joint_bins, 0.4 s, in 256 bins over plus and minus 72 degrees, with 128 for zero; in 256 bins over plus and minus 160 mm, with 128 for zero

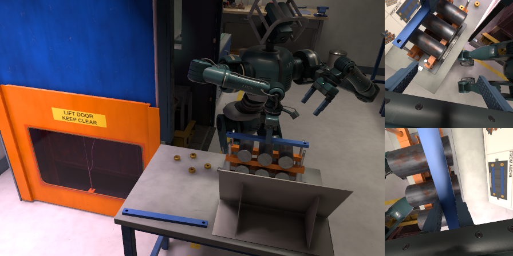R joints 119 46 -114 112 108 -80 2, 417 -189 951, -1 1 -100, 85 -53 -1, 25. L joints 79 30 -52 112 104 -96 -18, 366 27 1048, -10 -48 -87, -98 20 0, 110. Torso joints 327. Base. Camera 1366 -845 1621, -82 28 -49, 31 95 3

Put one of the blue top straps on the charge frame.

124 126 127 127 125 130 130 0 128 128 128 128 128 128 128 255 128 128 128 128
